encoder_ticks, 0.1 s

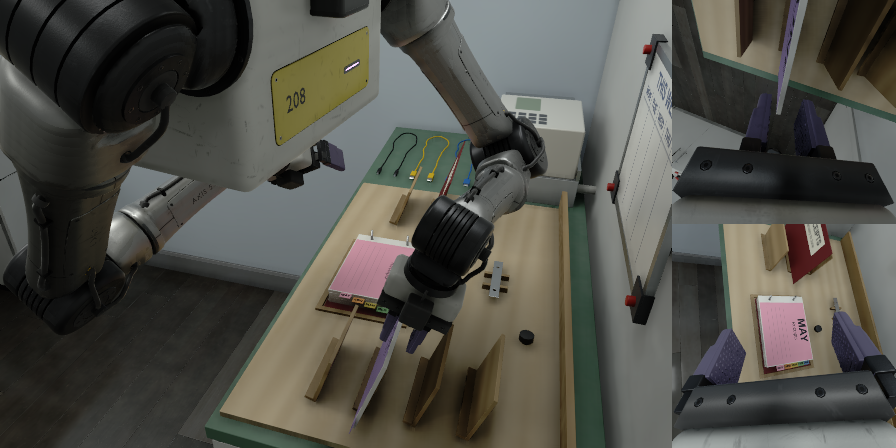R joints -34 -3 -89 105 -39 -47 150, -91 275 285, 20 81 -55, 88 10 47, 94. L joints 31 25 -86 125 51 -96 14, 175 32 202, -31 -5 -95, 94 15 -31, 28. Torso joints 616. Base. Camera 364 -507 721, -40 75 -52, 89 46 -2
1657,2016,1034,3241,1602,1508,3754,94,2404,2335,1068,3473,2631,952,2208,28,616,0,0,2048

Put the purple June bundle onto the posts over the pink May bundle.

1657,2016,1034,3241,1601,1508,3754,94,2383,2334,1048,3440,2598,983,2191,28,616,0,0,2048
